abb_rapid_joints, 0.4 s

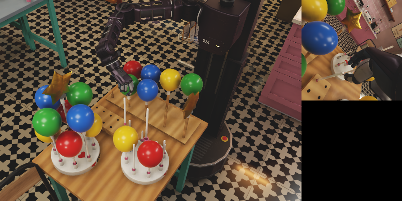R joints 85 55 -89 80 125 -64 -79, 536 -207 262, 17 8 -98, 0 100 8, 24, tips 13 21 104, 20 58 105, 5 57 105, -8 33 55, -18 33 50. Torso joints 696. Base. Camera 1254 356 1204, -58 -35 -74, -55 83 4
MoveAbsJ [84.7,54.9,-88.7,79.6,125.2,-63.6,-78.7], vmax, fine, tool0;
g_MoveTo 23.9;
Set_thumb [12.5,21.0,104.1];
Set_index [19.6,57.8,105.3];
Set_middle [5.0,57.2,104.9];
Set_ring [-8.0,33.4,55.4];
Set_little [-17.5,33.0,50.2];
Set_torso [695.8];
Set_base [0.0,0.0,0.0];

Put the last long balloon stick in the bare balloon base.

MoveAbsJ [83.7,55.2,-88.7,79.7,124.8,-63.0,-79.5], vmax, fine, tool0;
g_MoveTo 24.2;
Set_thumb [12.6,20.7,104.1];
Set_index [19.6,57.9,105.3];
Set_middle [5.0,57.3,104.9];
Set_ring [-8.1,33.6,54.9];
Set_little [-17.8,33.5,49.6];
Set_base [0.0,-0.1,0.0];
